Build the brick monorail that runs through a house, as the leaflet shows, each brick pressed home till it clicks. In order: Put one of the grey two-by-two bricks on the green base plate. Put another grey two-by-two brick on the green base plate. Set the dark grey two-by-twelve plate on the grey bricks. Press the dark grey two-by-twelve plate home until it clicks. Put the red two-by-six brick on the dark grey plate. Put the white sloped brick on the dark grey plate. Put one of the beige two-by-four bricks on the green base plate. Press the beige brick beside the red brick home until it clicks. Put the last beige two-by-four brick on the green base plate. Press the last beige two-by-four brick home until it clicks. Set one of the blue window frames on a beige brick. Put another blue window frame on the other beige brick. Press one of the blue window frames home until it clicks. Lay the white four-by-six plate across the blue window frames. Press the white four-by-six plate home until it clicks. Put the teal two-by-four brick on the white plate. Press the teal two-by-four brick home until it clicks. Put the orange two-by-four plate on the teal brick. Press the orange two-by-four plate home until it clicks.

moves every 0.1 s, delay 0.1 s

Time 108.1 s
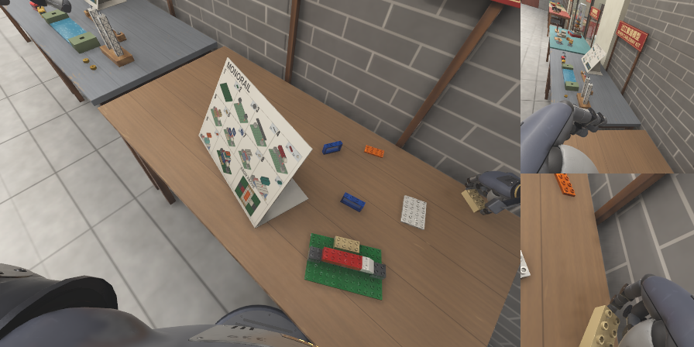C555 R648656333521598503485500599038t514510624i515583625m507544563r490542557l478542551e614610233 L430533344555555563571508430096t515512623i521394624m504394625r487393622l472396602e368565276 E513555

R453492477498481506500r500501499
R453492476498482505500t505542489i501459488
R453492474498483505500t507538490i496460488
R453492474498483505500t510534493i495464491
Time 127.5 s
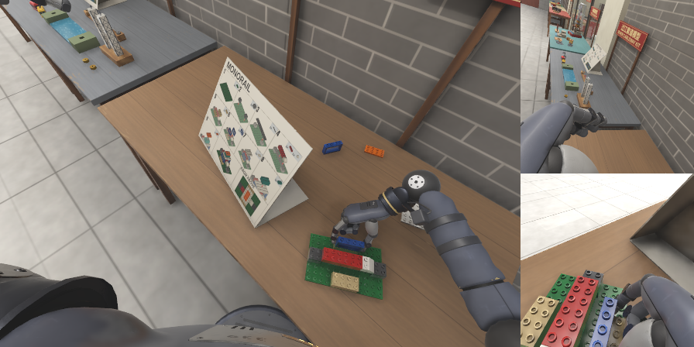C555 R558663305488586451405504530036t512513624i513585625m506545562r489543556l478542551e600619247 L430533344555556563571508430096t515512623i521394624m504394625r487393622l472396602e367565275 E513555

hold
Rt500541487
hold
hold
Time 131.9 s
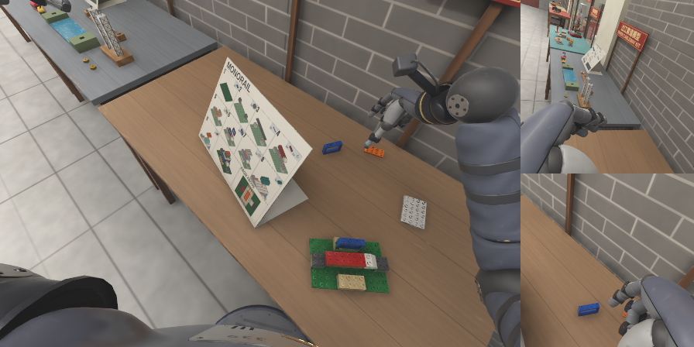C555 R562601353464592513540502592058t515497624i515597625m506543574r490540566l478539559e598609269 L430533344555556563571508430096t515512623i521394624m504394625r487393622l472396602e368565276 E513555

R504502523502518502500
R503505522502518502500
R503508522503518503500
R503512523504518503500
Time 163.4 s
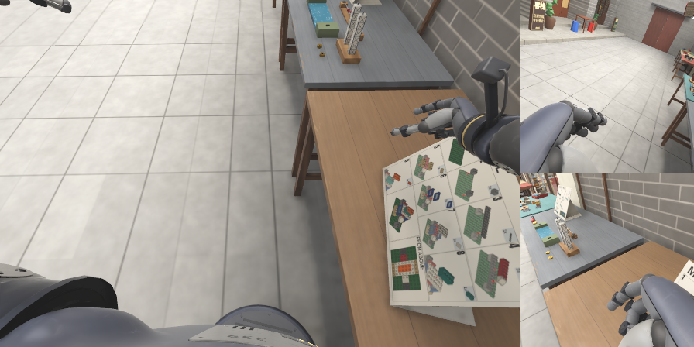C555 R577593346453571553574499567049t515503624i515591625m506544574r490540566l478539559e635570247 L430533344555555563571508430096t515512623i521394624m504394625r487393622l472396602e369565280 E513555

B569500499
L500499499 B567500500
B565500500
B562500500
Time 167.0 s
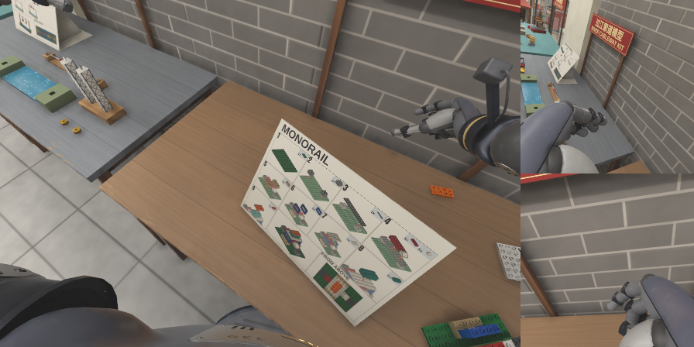C555 R577593346453571553574500567049t515503624i515591625m506544574r490540566l478539559e635569239 L431533344555556563571508430096t515512623i521394624m504394625r487393622l472396602e369564279 E513555

B500500427
B500500430
B500500434
B500500439
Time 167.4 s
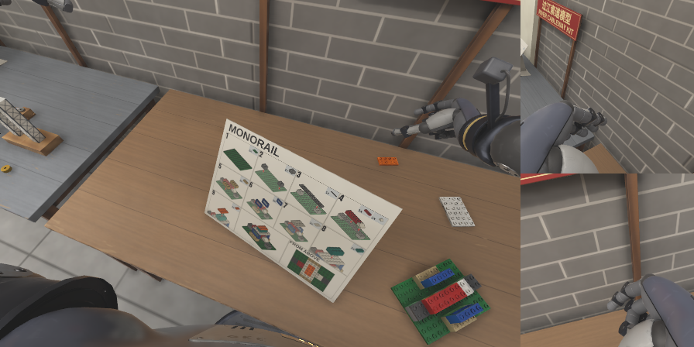C555 R577593346453571553574500567049t515503624i515591625m506544574r490540566l478539559e635569240 L431533344555556563571508430096t515512623i521394624m504394625r487393622l472396602e369564279 E513555

B500500444
B500500449
B500500455
R499499500 B500500461
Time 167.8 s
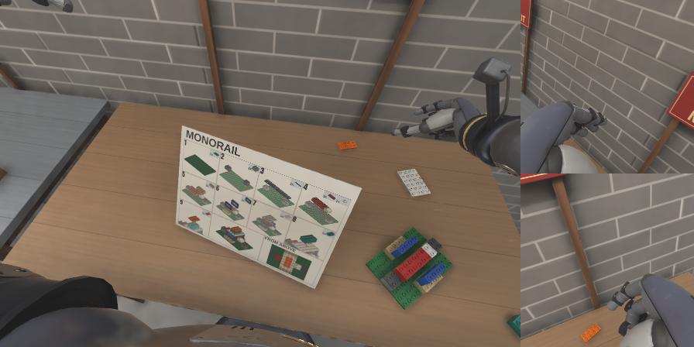C555 R577593346453571553574500567049t515503624i515591625m506544574r490540566l478539559e635569241 L431533344555556563571508430096t515512623i521394624m504394625r487393622l472396602e368564278 E513555

L499500499 B500500467
R499500501 B500500474
B500500481
R499500500 L499500500 B500500488
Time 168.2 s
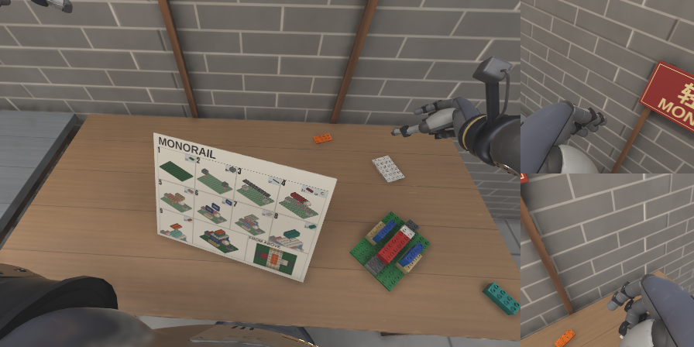C555 R577593346453570553574500567049t515503624i515591625m506544574r490540566l478539559e634570243 L431533344555556563571508430096t515512623i521394624m504394625r487393622l472396602e368565276 E513555

L498500500 B500500494
hold
hold
hold
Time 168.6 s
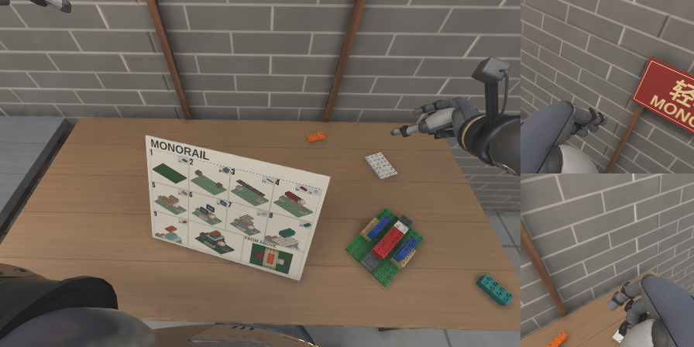C555 R577593346453571553574500567049t515503624i515591625m506544574r490540566l478539559e634570243 L430533344555555563571508430096t515512623i521394624m504394625r487393622l472396602e368565276 E513555

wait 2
Rt500499500i500501500
Rt500495500i500506500
Rt500489500i500511499
Rt500486499i500513498
hold
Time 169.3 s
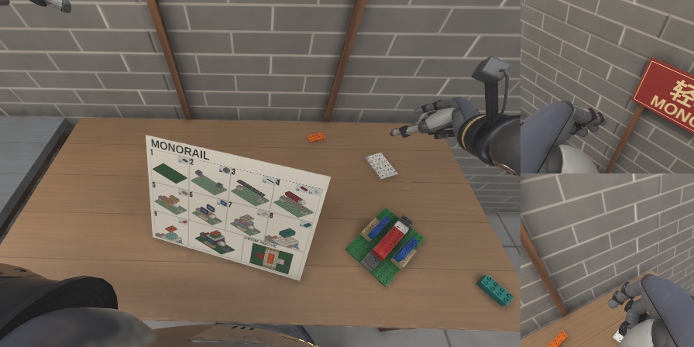C555 R577593346453571553574500567060t515496624i515599625m506544574r490540566l478539559e634570243 L430533344555555563571508430096t515512623i521394624m504394625r487393622l472396602e368565276 E513555

hold
hold
Rt500499500
hold
R502504502t500511502i500485502
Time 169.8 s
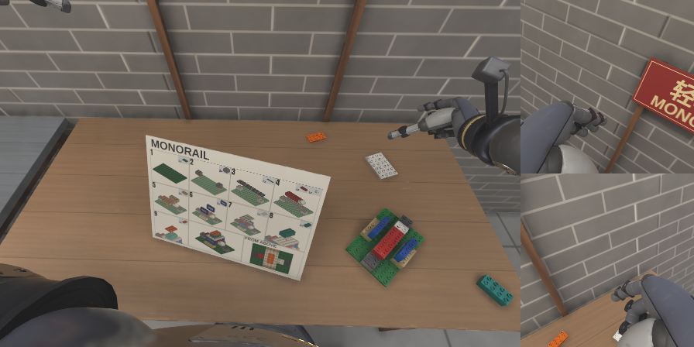C555 R577593346453571553574500567072t515488623i515605623m506544574r490540566l478539559e634570243 L430533344555555563571508430096t515512623i521394624m504394625r487393622l472396602e368565276 E513555

R505512506500499500500t500513501i500481496
R509522511501499501500t500514501
R514532514501501501500
R516540515500502500500
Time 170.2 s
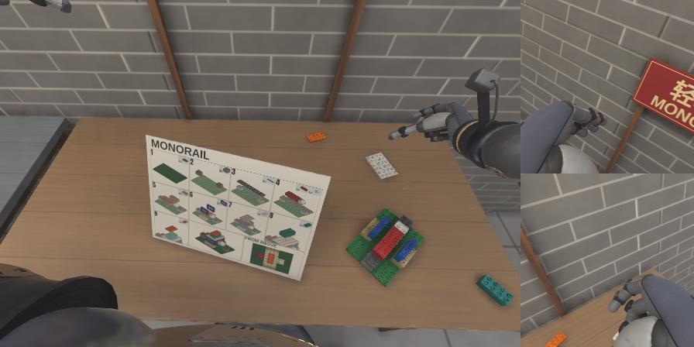C555 R581602350452570553574500567046t515503626i515586620m506544574r490540566l478539559e634573243 L430533344555555563571508430096t515512623i521394624m504394625r487393622l472396602e368565276 E513555

R517543514499503500500t500501497
R517545512499505499500t500501498e494515505
R516546511498507497500t500504495
R515546511496509496500t500506501i500495500m500500499l501500500
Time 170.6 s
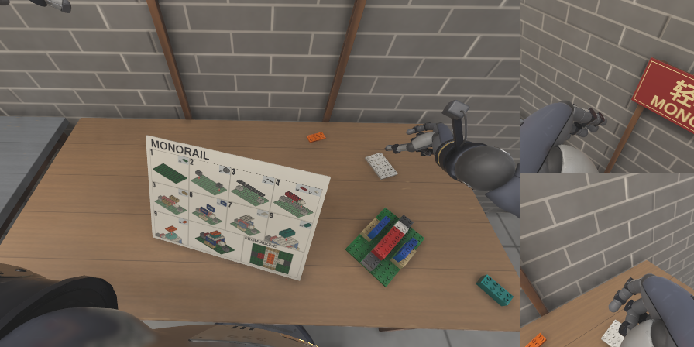C555 R588622356457572555579500562044t515506623i515586619m506544574r490540566l478539559e631580245 L430533344555556563571508430096t515512623i521394624m504394625r487393622l472396602e368565276 E513555

R515545511494511496500t500499500i500501500m500499500
R515545512492513495500t500501498i500499500m500499500
R514544513491514495500t498500495i500503500m500500501e482518525
R514543514491514495500i500501500e480516526
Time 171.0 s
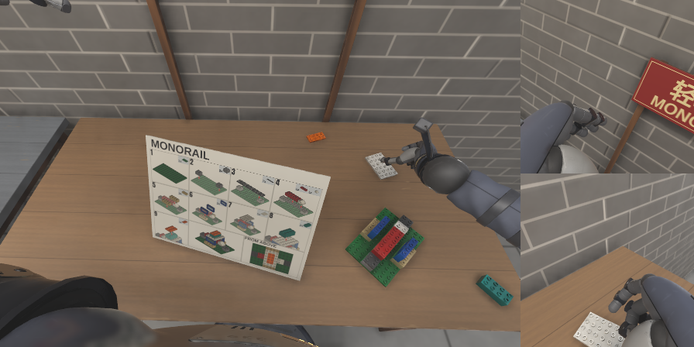C555 R595642361472580552589501546041t515508620i515585619m506543574r490540566l479539559e624589254 L430533344555556563571508430096t515512623i521394624m504394625r487393622l472396602e368565276 E513555

R515540514492513496500t500499498e478516525
R512534512494510497500
R509524510496506498500
R506515506498503499500
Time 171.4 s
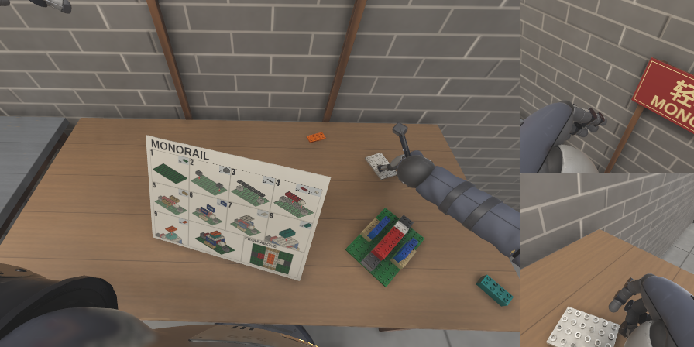C555 R601658366483586548594500533042t515507618i515586619m506544575r490540566l479539559e615596263 L430533344555556563571508430096t515512623i521394624m504394625r487393622l472396602e368565276 E513555

hold
hold
hold
hold
R500501507
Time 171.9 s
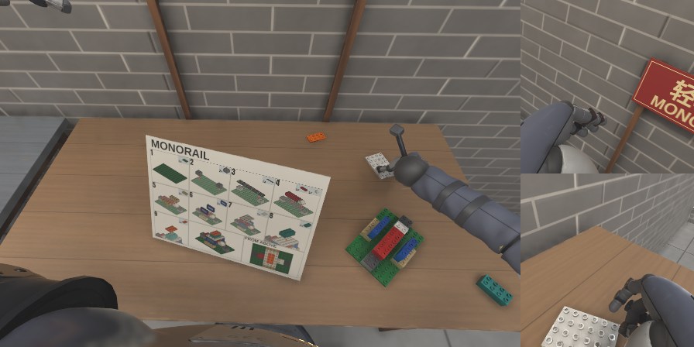C555 R602659367484586548595500532042t515507618i515586619m506544575r490540566l479539559e614596264 L430533344555555563571508430096t515512623i521394624m504394625r487393622l472396602e368565276 E513555

R501503514
R501508517
R501515517
R500520512
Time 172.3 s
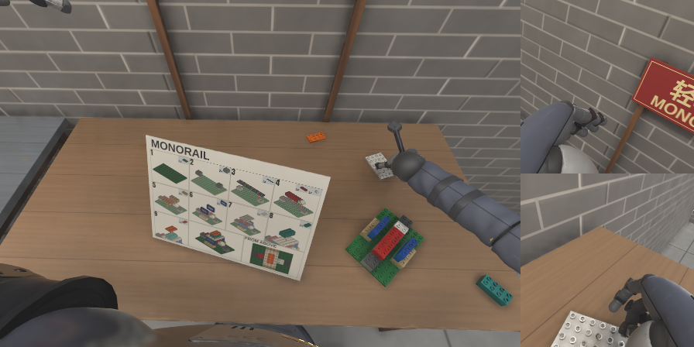C555 R603662373484586548595500532042t515507618i515586619m506544575r490540566l479539559e609598269 L430533344555556563571508430096t515512623i521394624m504394625r487393622l472396602e368565276 E513555

R500520506
R501517501e493504505
R500512500t500502497i500496494
R500507500t500505492i501490488
